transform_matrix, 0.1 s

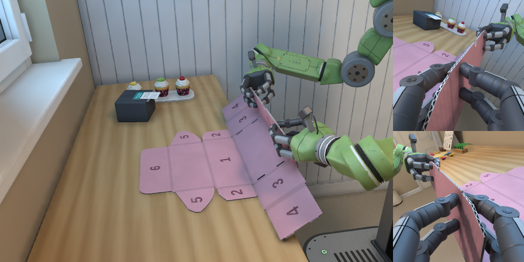R 424 -117 924, 31 93 -21, 89 -36 -26, 0, tips 18 -5 146, 18 9 147, -18 8 147, -18 -5 145. L 426 102 926, 30 -93 -21, -90 -35 26, 0, tips 18 6 145, 18 -7 147, -18 -6 147, -18 7 146. Base. Camera 685 813 1326, -8 -88 -46, -99 12 -6
right matrix: 0.319 0.895 0.312 0.424 0.103 -0.360 0.927 -0.117 0.942 -0.264 -0.207 0.924; gripper: 0.000; thumb: 0.018 -0.005 0.146; index: 0.018 0.009 0.147; middle: -0.018 0.008 0.147; ring: -0.018 -0.005 0.145
left matrix: 0.318 -0.901 0.296 0.426 -0.114 -0.346 -0.931 0.102 0.941 0.262 -0.212 0.926; gripper: 0.000; thumb: 0.018 0.006 0.145; index: 0.018 -0.007 0.147; middle: -0.018 -0.006 0.147; ring: -0.018 0.007 0.146
base: 0.000 0.000 0.000

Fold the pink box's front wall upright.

right matrix: 0.181 0.946 0.271 0.414 0.107 -0.293 0.950 -0.117 0.978 -0.143 -0.154 0.897; thumb: 0.018 0.012 0.138; index: 0.018 -0.019 0.129; middle: -0.018 -0.021 0.126; ring: -0.018 0.009 0.139
left matrix: 0.175 -0.951 0.253 0.416 -0.111 -0.275 -0.955 0.103 0.978 0.139 -0.154 0.897; thumb: 0.018 -0.006 0.139; index: 0.019 0.022 0.129; middle: -0.017 0.024 0.125; ring: -0.017 -0.013 0.137
